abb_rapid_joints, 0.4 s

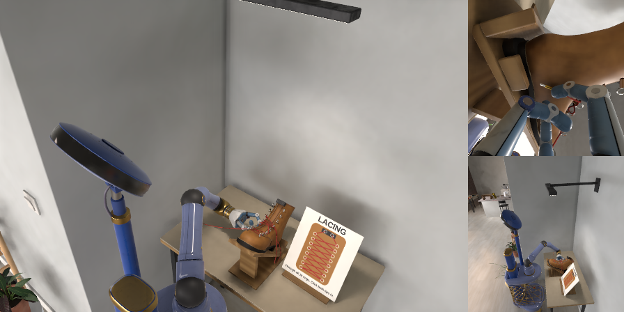R joints -42 57 -18 85 -53 99 139, 510 22 926, -3 -100 -5, 0 -5 100, 25, tips 0 27 99, 16 9 133, -15 9 133. Torso joints 440. Base. Camera -517 -618 2174, 65 50 -57, 62 -79 2
MoveAbsJ [-42.5,56.7,-17.7,84.8,-52.7,99.5,139.5], vmax, fine, tool0;
g_MoveTo 25.5;
Set_thumb [0.0,26.6,99.5];
Set_index [15.5,8.8,132.5];
Set_middle [-15.4,8.7,132.9];
Set_torso [440.1];
Set_base [0.0,0.0,0.0];

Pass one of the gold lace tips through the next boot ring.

MoveAbsJ [-42.2,56.6,-17.8,85.1,-52.5,99.3,139.6], vmax, fine, tool0;
g_MoveTo 26.5;
Set_thumb [0.0,27.9,100.4];
Set_index [15.1,8.4,132.6];
Set_middle [-14.7,8.6,132.6];
Set_base [0.0,0.1,0.0];
